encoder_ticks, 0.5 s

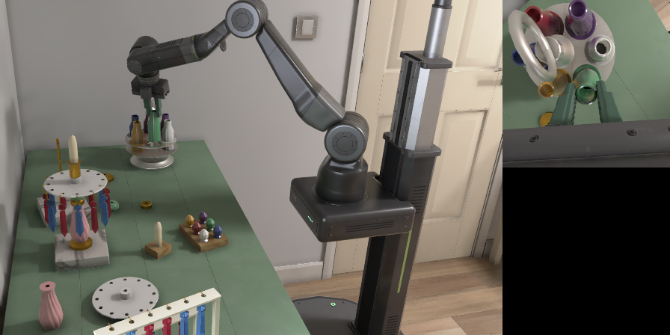R joints 31 52 56 -16 72 -84, 547 -436 208, -13 -22 -97, -85 53 0, 24. Torso joints 449. Base. Camera 785 1353 867, -28 -86 -43, -96 29 6
2402,2644,2689,1868,2866,1090,24,449,0,0,2048

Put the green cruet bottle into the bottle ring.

2402,2669,2712,1863,2820,1104,0,449,0,0,2048
